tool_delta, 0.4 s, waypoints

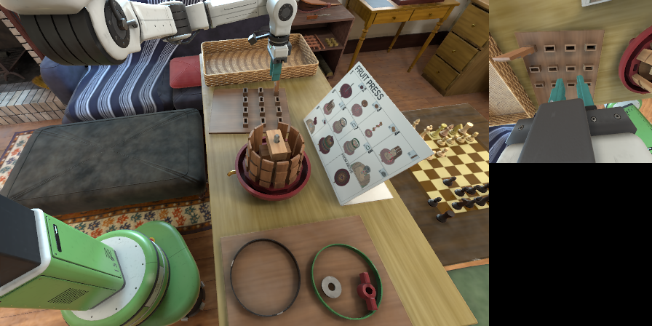R 109 500 765, 0 100 0, 16 0 -99, 26. Base. Camera 705, -1 82 57, 100 1 0

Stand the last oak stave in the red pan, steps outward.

R526444505501500428500 B500500500
